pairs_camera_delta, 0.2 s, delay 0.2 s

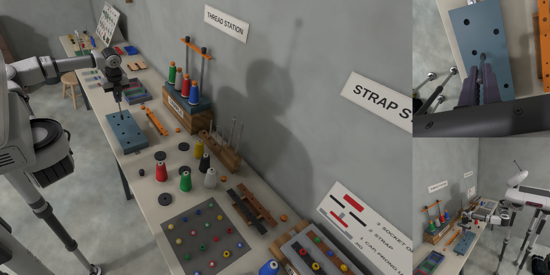R -425 -185 1112, -16 63 76, 84 -31 44, 7. Base. Camera 830, 8 -74 -67

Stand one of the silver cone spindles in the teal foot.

position x=-56 y=-26 z=+41 rotation rx=+0.2 ry=-0.1 rz=+0.1 grip=-7 | base forward=+0 left=+0 turn_left=+0.0
